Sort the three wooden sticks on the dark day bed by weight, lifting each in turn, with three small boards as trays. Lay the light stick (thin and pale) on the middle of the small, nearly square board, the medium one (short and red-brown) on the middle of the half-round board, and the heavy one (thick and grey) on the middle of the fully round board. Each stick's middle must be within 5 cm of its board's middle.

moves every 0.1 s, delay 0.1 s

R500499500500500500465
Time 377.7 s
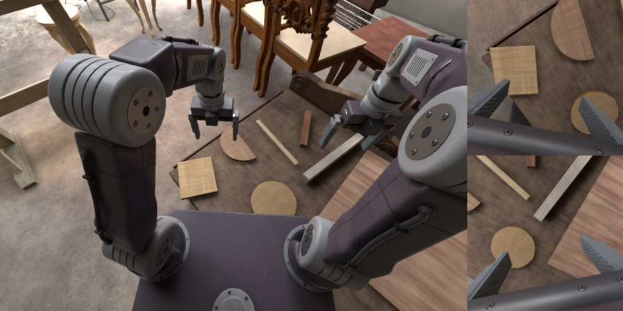C559 R578622331500600500600500495110e553537275 L485635349500600500600500494110e464542294

R497503504500499500500 L494499499500498500500
R493509510500497500500 L485499499500495500500
R489517519500494500500 L473499499500491500500
R486523527500491500500 L464500498500488500500
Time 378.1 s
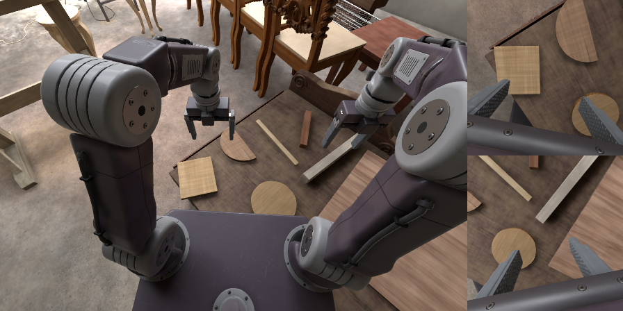C559 R576625334500600500600500498075e554538277 L481635349500600500600500500110e463542294

R484528532501490500500 L457500498500486500500
R482531535501489500500 L453499498500485500500
R481533537501488500500 L451499498500484501500
R480533537501488500500 L450500497500483501500
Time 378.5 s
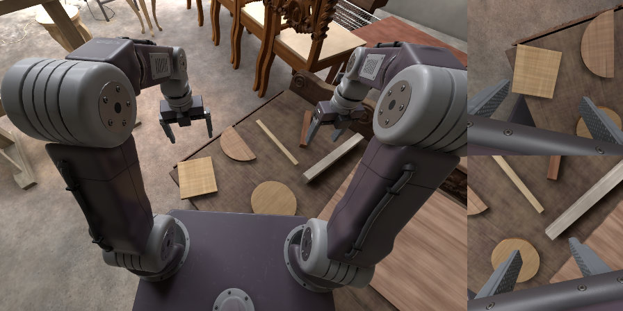C559 R569637348500600499599500513075e555543290 L462635348501600500598499521110e457540291

R481533537501488500500 L449500497500483501500
R481533537501488500500 L449499498500483501500
R481534537502489501500 L450499498500484501500
R481535537502489501500 L450499497500484501500
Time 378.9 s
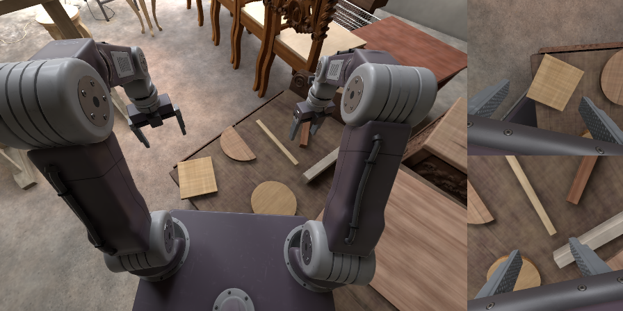C559 R561652364500600498595500530075e554553307 L441635347501600500590499544110e451540290

R482535536501489500500 L453499497499485501500
R482535535501489500500 L459499498499486502500
R483534533502489500500 L468500499500489502500
R485532530502490500500 L477500499500492501500
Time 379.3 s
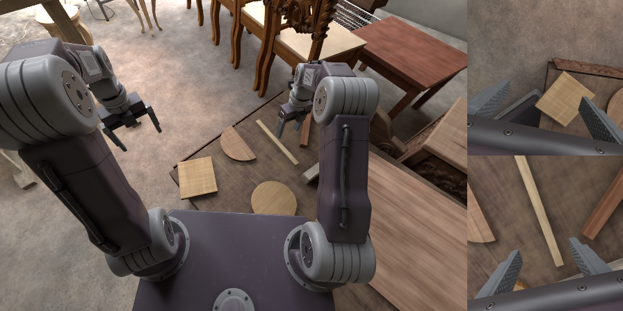C559 R554667379500600499589500545075e551569321 L423635346501600500578500563110e444542292

R489528523501493501500 L486499499
R493522515501495501500 L494499499500498501500
R497513509
R499505504
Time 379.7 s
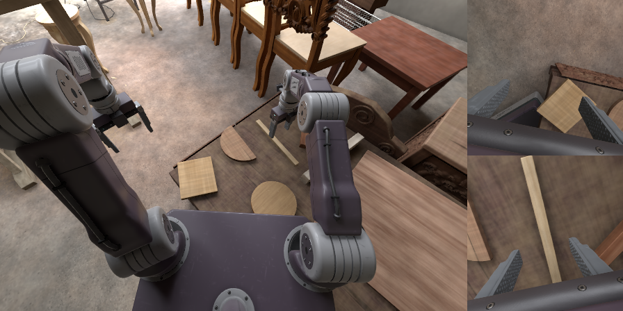C559 R549679387500600499584501554075e549585329 L418635346500600500574500567110e442542293

hold
hold
hold
hold
hold
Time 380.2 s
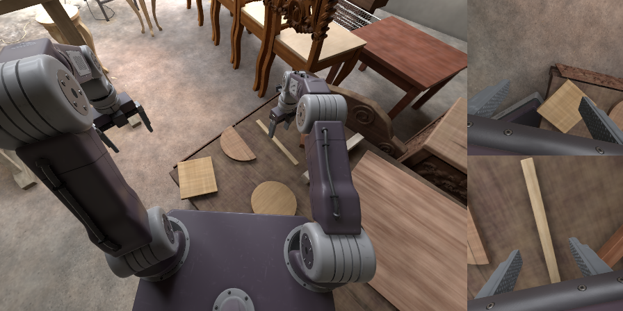C559 R549679388500600500584500554075e549587329 L418635346500600500574500567110e442542293

R501498499 L501498499
hold
hold
hold
R500508499
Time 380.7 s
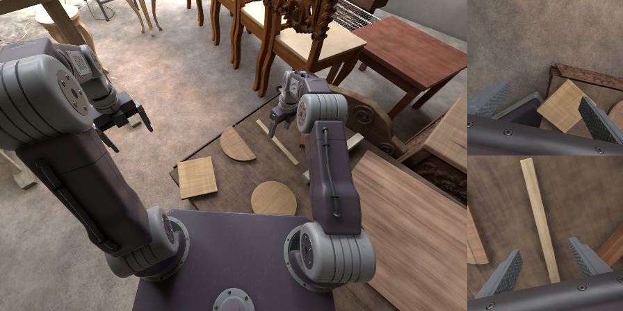C559 R549679388500600500584500554075e549586329 L418635346500600500574500567110e442542293

R500517499
R500525500
R500529500
R500529500
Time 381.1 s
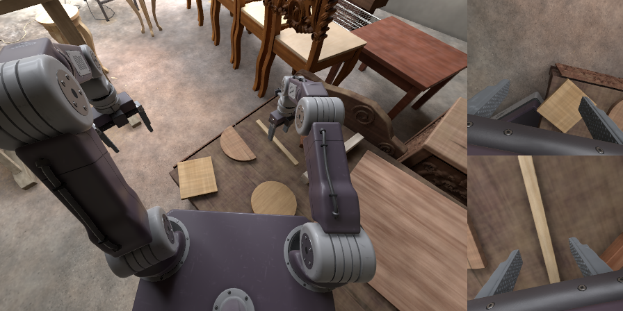C559 R549686388500600499584500554075e549591330 L418635346500600500574500567110e442542293

R501525499
R501518500
R500511500
R500505500
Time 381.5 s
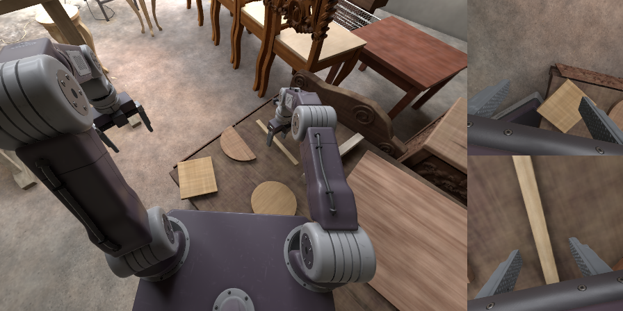C559 R549697388500600499584501554075e549599332 L418635346500600500574500567110e442542292

hold
hold
R500499499500500500460
R500499499500500500460
R500499499500500500460
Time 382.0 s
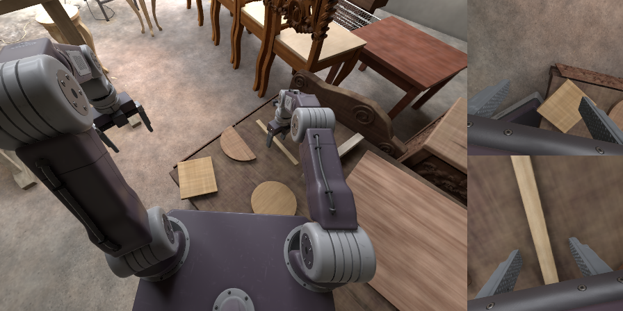C559 R549698388500600500584500554075e549600332 L418635346500600500574500567110e442542292

R500499500501500500460
R500499500501500500461
R500499499500500500500
hold
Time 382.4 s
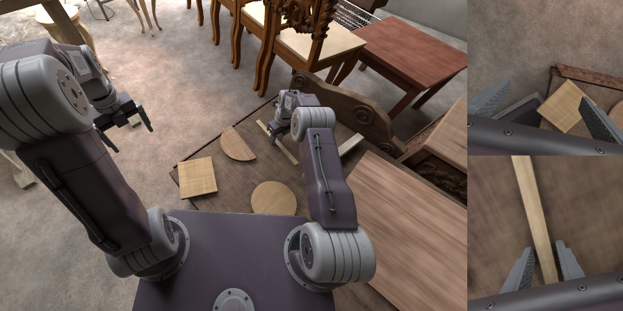C559 R549698388500600500584500554033e549599332 L418635346500600500574500567110e442542292

hold
hold
hold
R498492498
R495484497
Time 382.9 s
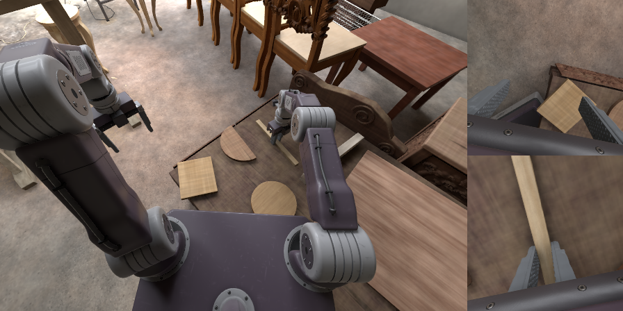C559 R549698388500600500584500554021e549599332 L418635346500600500574500567110e442542293

R485477492
R475475486
R465476481
R458480477
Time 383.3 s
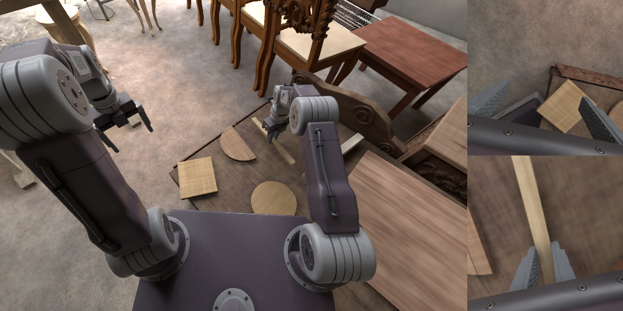C559 R541689384500600501584499554021e545589330 L418635346500600500574500567110e442542292

R454484475
R453488474
R452491474
R451492474
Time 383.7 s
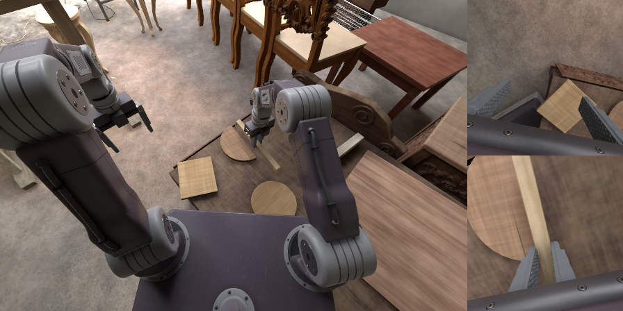C559 R522683373501600501585499553021e535577324 L418635346500600500574500567110e442542293

R452493474
R452495475
R451497474
R451498474
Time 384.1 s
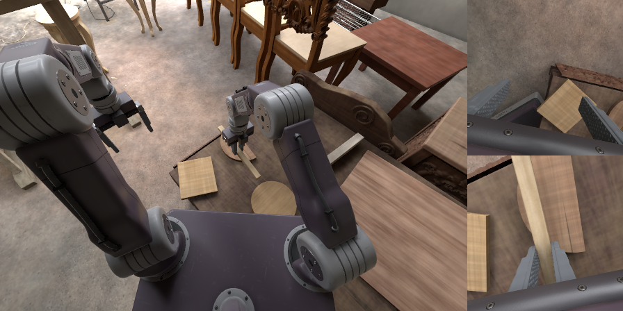C559 R501681363501600500584499553021e523573318 L418635346500600500574500567110e442542293

R452499474
R452501475
R452502475
R453504475
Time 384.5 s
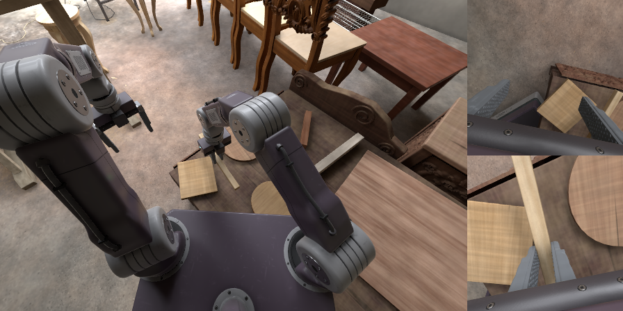C559 R480681352501600500584499553021e511573312 L418635346500600500574500567110e442542293

R457506477
R463507480
R474509486
R484509491
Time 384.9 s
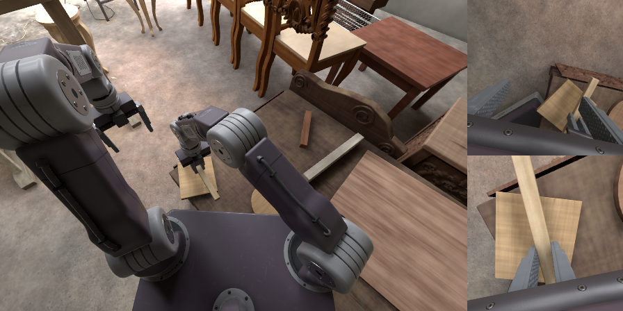C559 R463684343501600500584499554021e501578307 L418635346500600500574500567110e442542293

R493506496
hold
hold
hold
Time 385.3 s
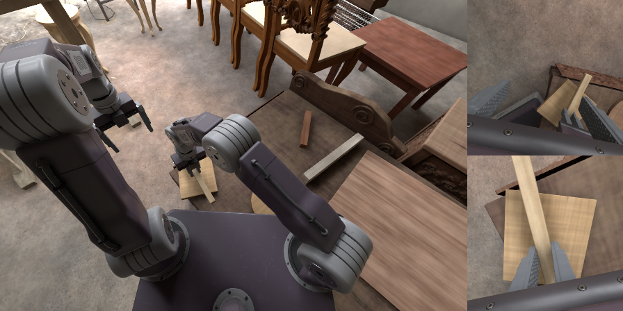C559 R460686341500600500584500554021e499582306 L418635346500600500574500567110e442542293

R501506500
R501514500
R501515500
R501511500
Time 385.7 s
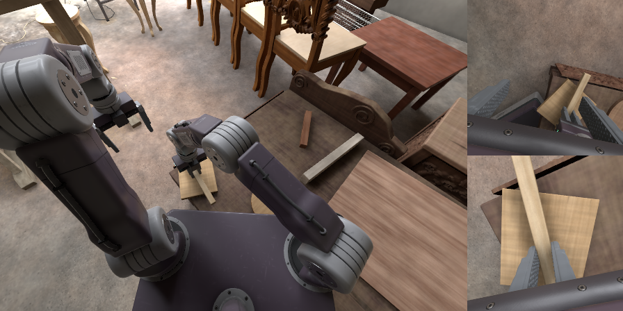C559 R460690341500600500584500554021e498584307 L418635346500600500574500567110e442542293

R500507500
R500504500
hold
R501500499
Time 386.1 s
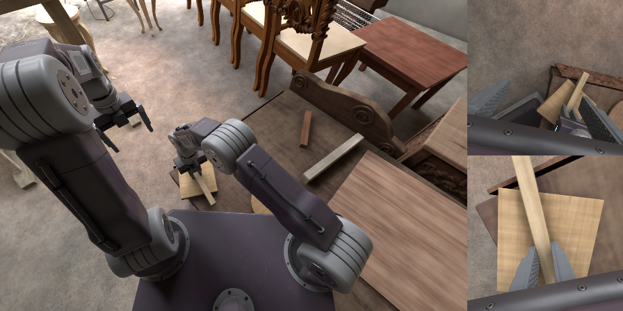C559 R460693342500600500584500554021e498586307 L418635346500600500574500567110e442542293

hold
hold
R500499500500500500540
R500499500500500500540
R500499499500500500540
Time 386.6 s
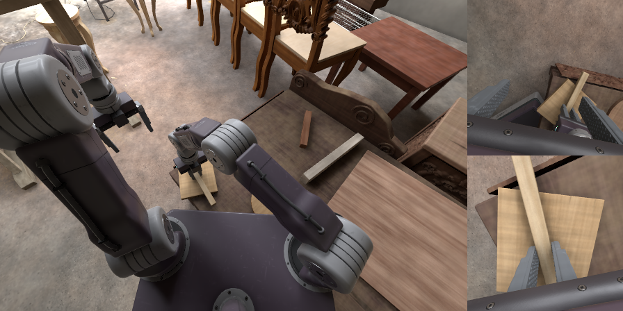C559 R460694342500600500584500554039e498586307 L418635346500600500574500567110e442542293

R501499499500500500521
hold
hold
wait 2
R504490501
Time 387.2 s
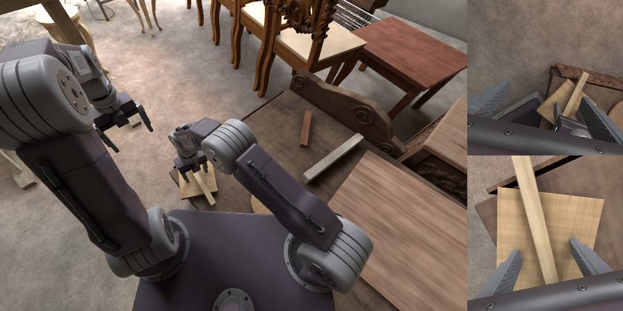C559 R460693341500600500584500554075e498586307 L418635346500600500574500567110e442542293

R510481504501502500500
R521477510502504500500
R532477515503506499500
R541479520503508499500
